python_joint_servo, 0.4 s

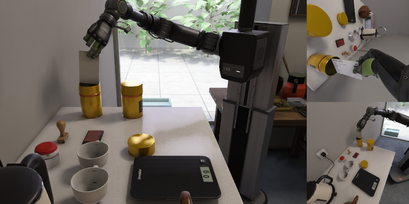R joints 115 52 84 62 -81 -62 -59, 652 -301 251, 46 -42 -78, 59 80 -8, 0, tips 16 42 113, 25 56 111, 8 52 114, -13 48 55, -26 45 51. Torso joints 779. Camera 1154 532 453, -65 -65 -39, -71 70 0
arm.servo_j([2.015, 0.913, 1.458, 1.074, -1.419, -1.079, -1.029])
arm.gripper.move(0.000)
arm.move_thumb(0.016, 0.042, 0.113)
arm.move_index(0.025, 0.056, 0.111)
arm.move_middle(0.008, 0.052, 0.114)
arm.move_ring(-0.013, 0.048, 0.055)
arm.move_little(-0.026, 0.045, 0.051)
torso.move(0.779)

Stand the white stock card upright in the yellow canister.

arm.servo_j([1.984, 0.839, 1.477, 0.908, -1.337, -1.129, -1.105])
arm.move_thumb(0.018, 0.057, 0.108)
arm.move_index(0.024, 0.052, 0.110)
arm.move_middle(0.005, 0.044, 0.109)
arm.move_little(-0.025, 0.045, 0.051)
